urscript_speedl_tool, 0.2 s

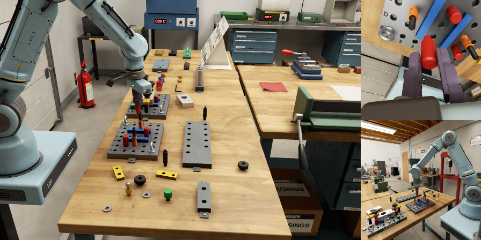R -153 461 1063, 1 100 0, 60 0 -80, 18. Base. Camera 600, 1 45 89, 100 -2 0

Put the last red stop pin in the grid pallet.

speedl(in_tool([-0.017, -0.151, 0.119, 0.00, 0.00, 0.00]), a=5)
rq_move(210)
set_base([0.000, 0.000, 0.00])
